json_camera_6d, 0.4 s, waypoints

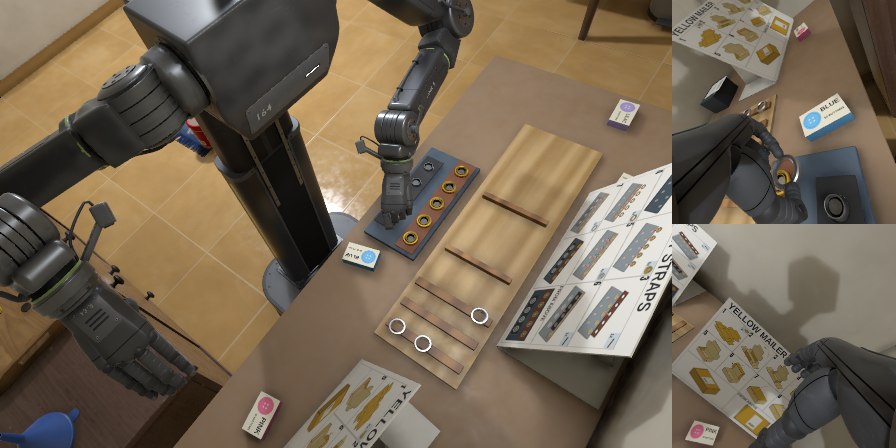R -209 146 541, 17 51 84, 72 52 -46, 81, tips 13 -10 103, 18 89 104, 3 90 105, -11 90 102, -24 88 86. L 123 -15 983, 17 51 84, 14 -86 49, 18, tips 14 -17 91, 14 -59 92, 6 -37 54, -8 -36 48, -18 -35 43. Base. Camera 1690, -17 -51 -84
{"right": {"position": [-0.209, 0.146, 0.541], "rotation": [0.671, -0.687, 0.277, 0.721, 0.520, -0.458], "gripper": 0.081, "thumb": [0.013, -0.010, 0.103], "index": [0.018, 0.089, 0.104], "middle": [0.003, 0.090, 0.105], "ring": [-0.011, 0.090, 0.102], "little": [-0.024, 0.088, 0.086]}, "left": {"position": [0.123, -0.015, 0.983], "rotation": [-0.975, -0.036, 0.221, 0.143, -0.859, 0.492], "gripper": 0.018, "thumb": [0.014, -0.017, 0.091], "index": [0.014, -0.059, 0.092], "middle": [0.006, -0.037, 0.054], "ring": [-0.008, -0.036, 0.048], "little": [-0.018, -0.035, 0.043]}, "base": [0.000, 0.000, 0.000]}

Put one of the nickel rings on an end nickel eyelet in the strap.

{"right": {"position": [-0.209, 0.146, 0.541], "rotation": [0.672, -0.686, 0.279, 0.721, 0.519, -0.459], "gripper": 0.081, "thumb": [0.013, -0.010, 0.103], "index": [0.018, 0.089, 0.104], "middle": [0.003, 0.090, 0.105], "ring": [-0.011, 0.090, 0.102], "little": [-0.024, 0.088, 0.086]}, "left": {"position": [0.122, -0.031, 1.027], "rotation": [-0.975, -0.038, 0.219, 0.143, -0.861, 0.488], "gripper": 0.004, "thumb": [0.014, -0.020, 0.090], "index": [0.015, -0.055, 0.090], "middle": [0.006, -0.038, 0.053], "ring": [-0.009, -0.037, 0.047], "little": [-0.018, -0.035, 0.043]}, "base": [0.000, 0.000, 0.000]}
